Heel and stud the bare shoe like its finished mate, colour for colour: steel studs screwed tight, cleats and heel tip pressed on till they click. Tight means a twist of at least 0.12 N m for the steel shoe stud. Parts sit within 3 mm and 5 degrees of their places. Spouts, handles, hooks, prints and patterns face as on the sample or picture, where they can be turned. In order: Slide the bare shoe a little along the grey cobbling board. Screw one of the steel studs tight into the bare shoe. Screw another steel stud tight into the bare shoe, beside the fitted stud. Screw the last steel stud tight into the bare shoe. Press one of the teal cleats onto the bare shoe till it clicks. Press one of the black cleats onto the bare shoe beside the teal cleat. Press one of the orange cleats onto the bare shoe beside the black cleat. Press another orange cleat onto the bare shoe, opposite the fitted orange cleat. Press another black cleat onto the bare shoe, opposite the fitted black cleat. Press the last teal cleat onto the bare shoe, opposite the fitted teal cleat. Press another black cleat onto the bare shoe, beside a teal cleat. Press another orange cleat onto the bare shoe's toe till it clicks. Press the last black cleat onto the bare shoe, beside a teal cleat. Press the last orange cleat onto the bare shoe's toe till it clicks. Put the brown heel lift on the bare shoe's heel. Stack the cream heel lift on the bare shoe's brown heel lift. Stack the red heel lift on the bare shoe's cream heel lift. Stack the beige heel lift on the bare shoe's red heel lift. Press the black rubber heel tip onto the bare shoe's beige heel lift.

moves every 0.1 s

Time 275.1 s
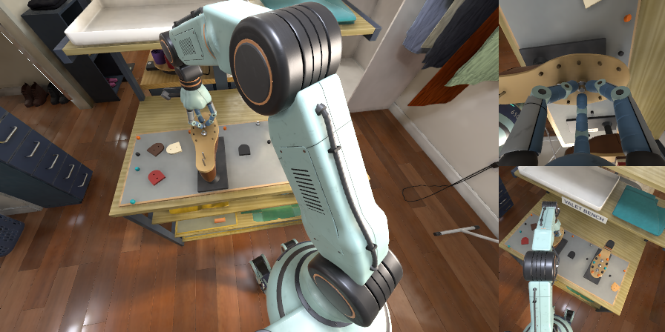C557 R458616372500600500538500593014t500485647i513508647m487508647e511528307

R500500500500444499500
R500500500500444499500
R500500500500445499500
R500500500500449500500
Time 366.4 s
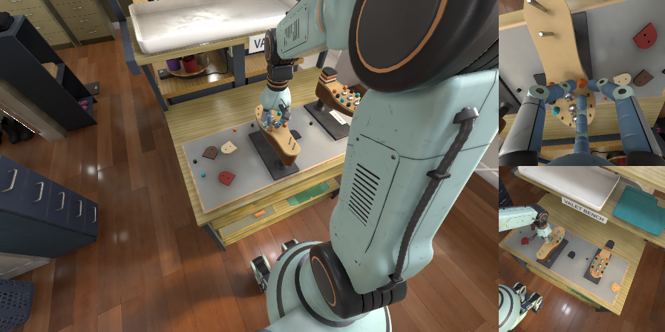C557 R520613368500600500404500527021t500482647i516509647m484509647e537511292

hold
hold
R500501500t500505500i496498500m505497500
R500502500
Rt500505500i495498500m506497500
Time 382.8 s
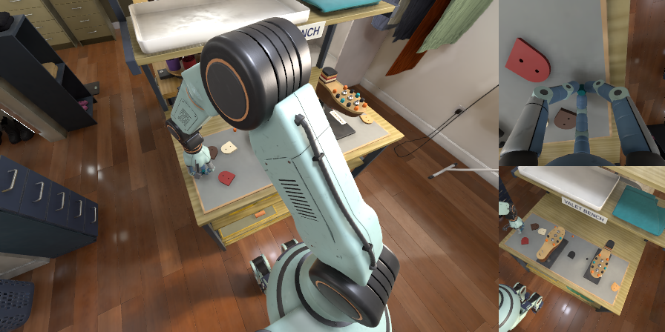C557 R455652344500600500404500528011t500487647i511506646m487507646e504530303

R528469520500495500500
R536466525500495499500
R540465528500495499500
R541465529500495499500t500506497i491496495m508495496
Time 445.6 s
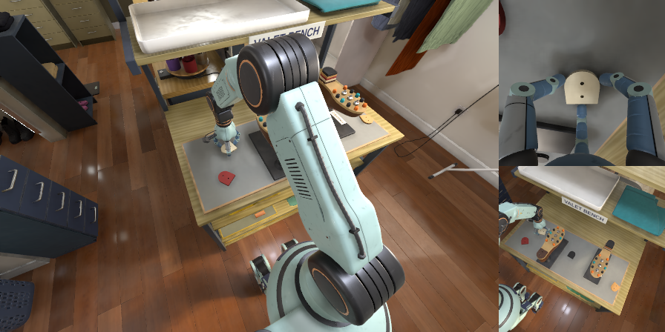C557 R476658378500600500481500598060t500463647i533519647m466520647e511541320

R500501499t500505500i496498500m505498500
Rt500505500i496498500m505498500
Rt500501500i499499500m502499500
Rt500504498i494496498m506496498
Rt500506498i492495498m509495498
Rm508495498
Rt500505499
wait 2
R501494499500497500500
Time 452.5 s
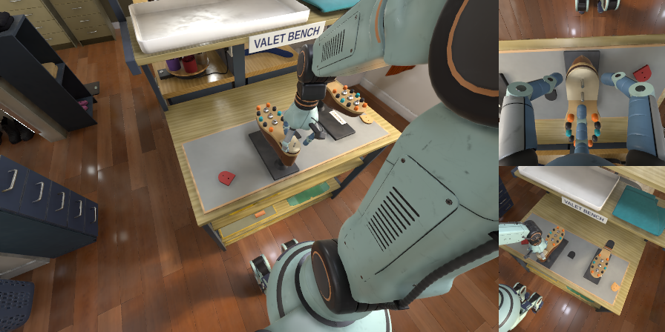C557 R536614349499600500401499513066t500459647i536521647m464520647e542505275

R499492499500507500500t500503499i496498499m504498499
R495485497500515499500t500509498i489494498m511494498
R484484492500525499500t500500501i500499500m501500500
R473487487500533500500t500498501i503501501m497502501
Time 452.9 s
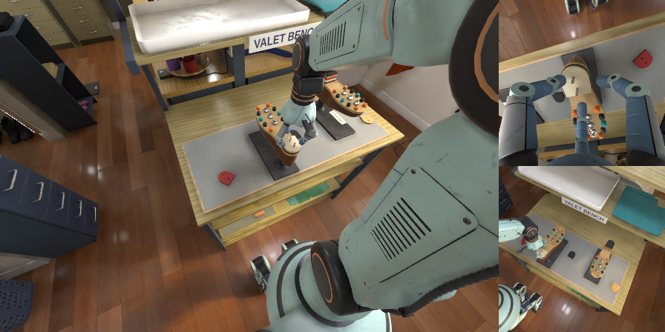C557 R532608346500600500409500541056t500463647i531518646m469518646e542504271

R465500488500536501500t500496501m495503501
R461514490500536501500
R461525494499536501500i501501500
R462530497500537501500
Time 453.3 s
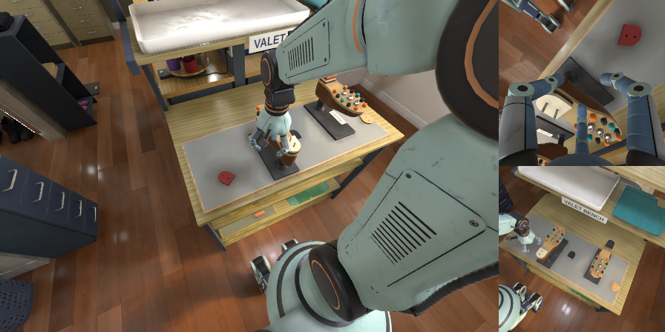C557 R515615342500600500444500583063t500461647i534520647m466520646e541505273

R463532497500537500500
R464533496500537501500
R465533497500537501500
R466533498500537501500
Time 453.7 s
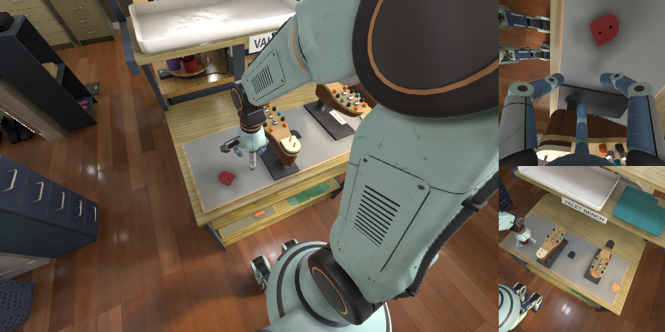C557 R499629341501600499497501600063t500460647i534520647m466520646e534508283

R466534498500537501500
R466534498500537501500
R466534497501537501500
R467534497501537501500
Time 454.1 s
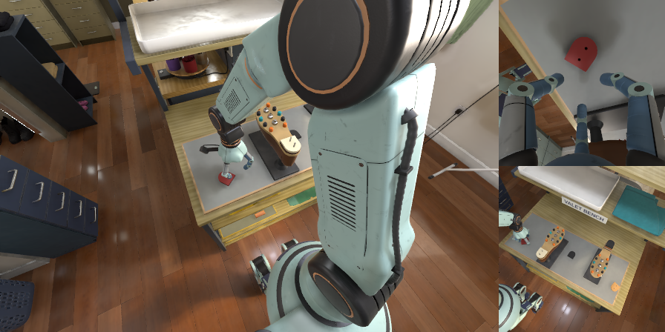C557 R485643340501600500550500586063t500460647i534520647m466520646e523515294

R472531498500537501500
R479525499500534501500
R487519499500526501500
R494513499500517501500
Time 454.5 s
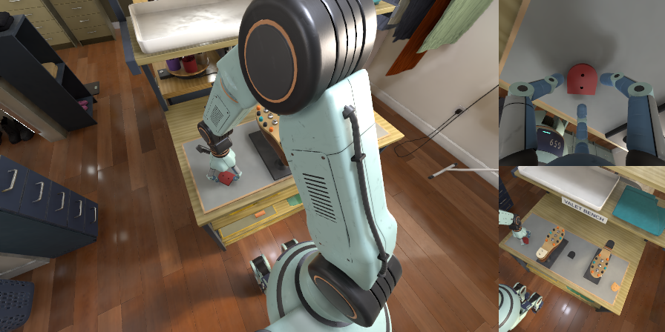C557 R477654339500600499583500556063t500460647i534520647m466520646e514522300

R497506500501508500500
hold
R500500500500500500500
hold
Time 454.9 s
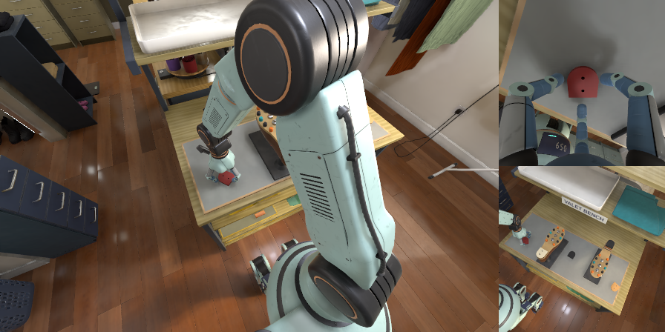C557 R476654339500600500585500552063t500460647i534520647m466520646e513523301

hold
hold
hold
R500504501
R500508502
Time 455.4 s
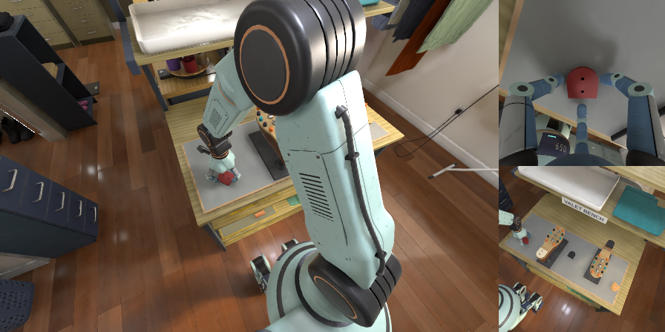C557 R476656339500600500585500552063t500460647i534520647m466520646e513523301

R500509502
R500508500
R500505499
hold
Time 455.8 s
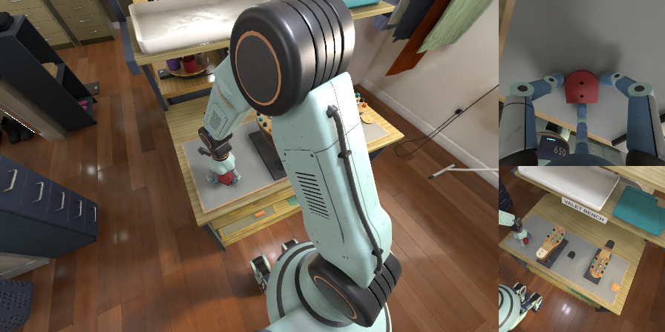C557 R476658340500600500585500552063t500461647i535520647m466520646e512525303

R500501500
hold
Rt500505500i496497500m504497500
hold
Rt500506500
Rt500506499i496498500m504498500
Rt500506499i499500500m500501500
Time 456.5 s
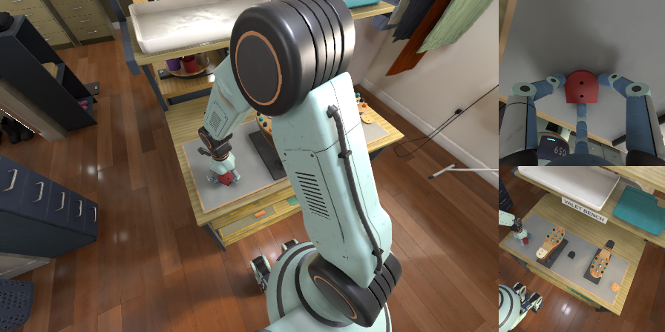C557 R476658339500600500585500552056t500464647i532518647m469518647e512525303

Rt500503499i497499499m502499499
Rt500505498i493497498m507497498
Rt500506498i491496498m509495498
hold
Ri492496498m507496498
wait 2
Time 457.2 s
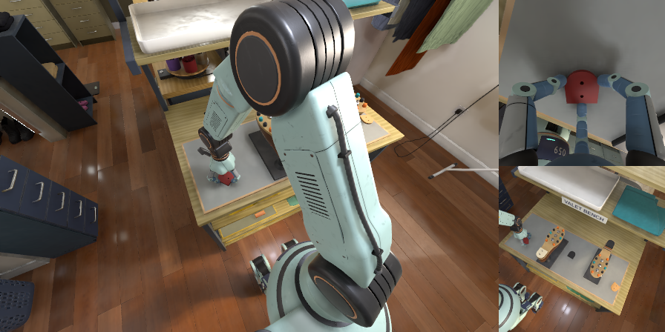C557 R476658340500600500585500553054t500465646i531518646m470517646e512525303

R501494500500493500500
R503486501500484500500
R508478502500475500500
R513472503500467500500
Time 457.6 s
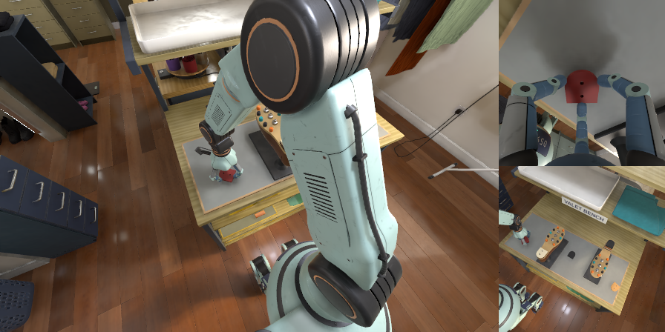C557 R479651340500600500567500574054t500465646i530518646m470517646e515522300

R522466504500463500500
R529462505500463500500
R533461506500464499500
R534461507500463499500
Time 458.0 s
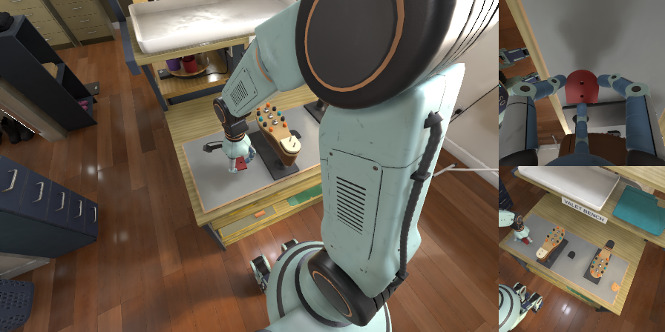C557 R491635343499600501517500599054t500465646i530518646m470517646e526513292

R535461507499463499500
R535462507499463499500
R536462507500463499500
R536463507500464499500
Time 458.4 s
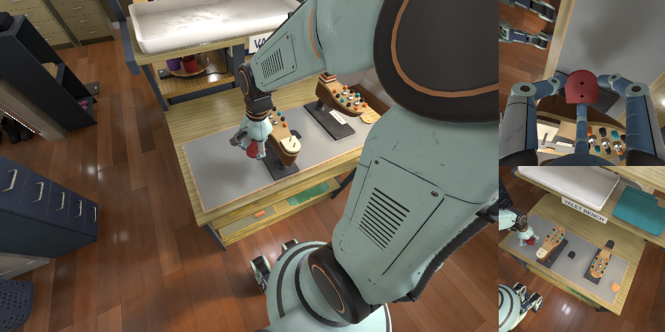C557 R507618345499600500462500592054t500465646i530518646m470517646e537507281

R538464507500463498500
R540467507500463498500
R542473506500463499500
R542481504499463499500
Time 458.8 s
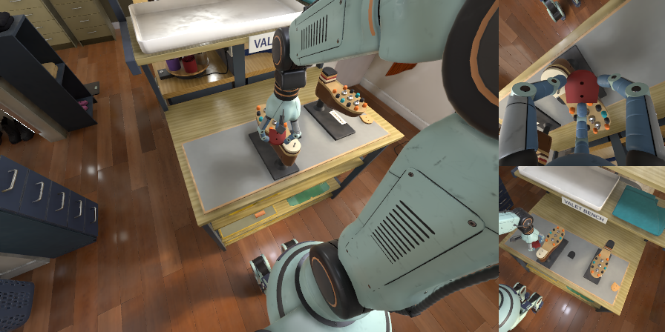C557 R524605348499600500419499558054t500465646i530518646m470517646e542505272

R537491503499463499500
R530501502500466499500
R519507501500474499500
R509508501500483499500
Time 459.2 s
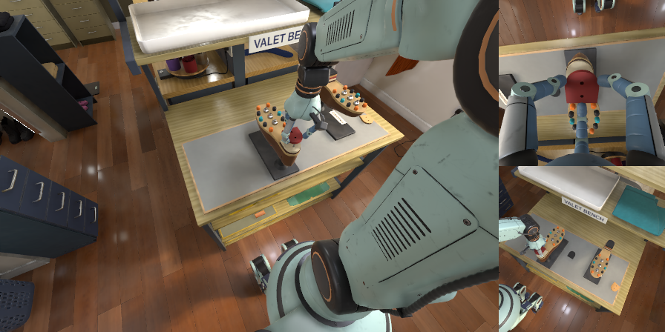C557 R535605349499600500401499517054t500465646i530518646m470517646e543504271

R503505501500492499500
R501502500i493495498m508497498
hold
hold
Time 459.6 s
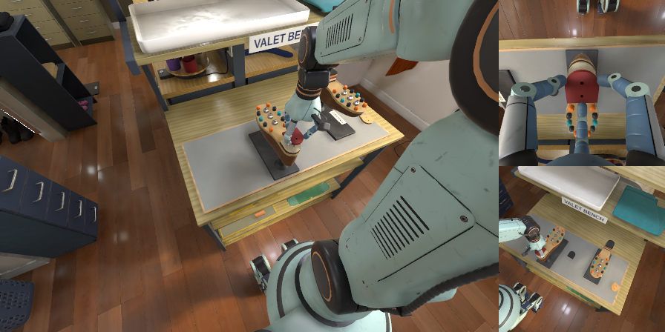C557 R536606349500600500401500512054t500465646i531517646m470518646e543504271

hold
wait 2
R500504500501500501500
R501508501501501502500
R501508501
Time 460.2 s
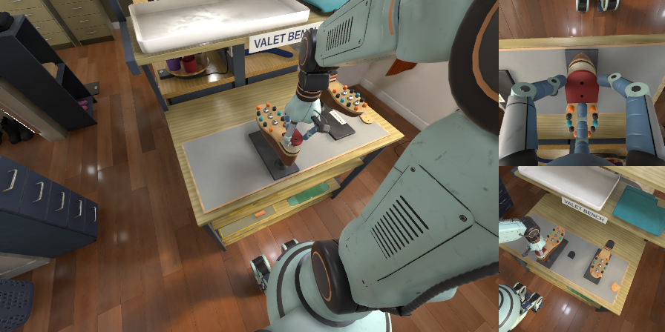C557 R536608349499600501401498513054t500465646i531517646m470518646e543504272

R500507500500500501500
R500506500
R500507500
R500508500i492496498m507495498
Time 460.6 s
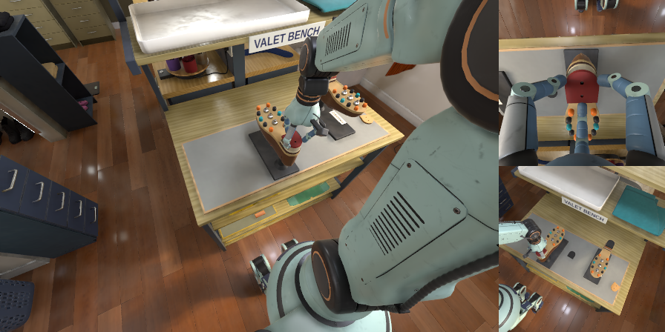C557 R536611349498600500401498513054t500465646i531517646m470518646e543505273

R500509500
R500507500
R500505500
hold
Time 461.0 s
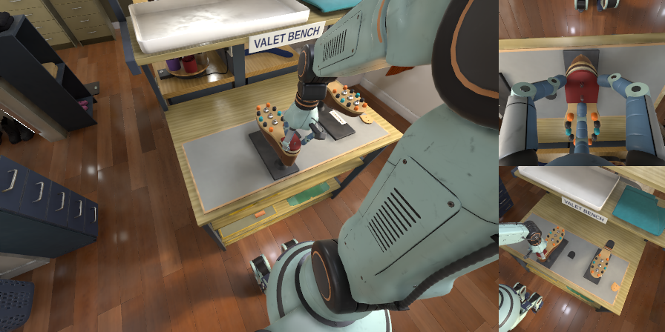C557 R536614349498600501401498513054t500465646i531518646m470517646e542505275

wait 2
Rt500503499i496498499m504498499
Rt500499500i500500501m501500500
Rt500498500i502501500m498501500
Rt500496500i503502500m496502500
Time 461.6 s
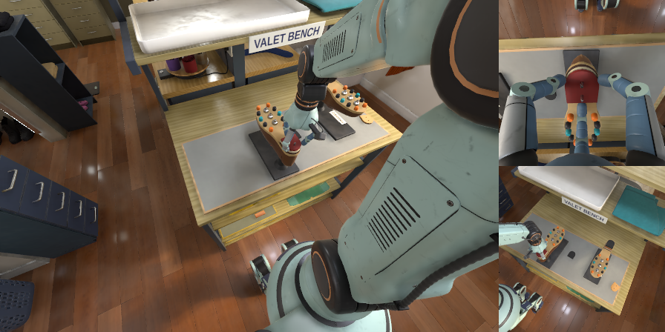C557 R536614349498600501401498513056t500463646i532518647m469518646e542505275

Ri503502499
hold
Rt500499500m498501500
Rt500499500i501501500
R500499500
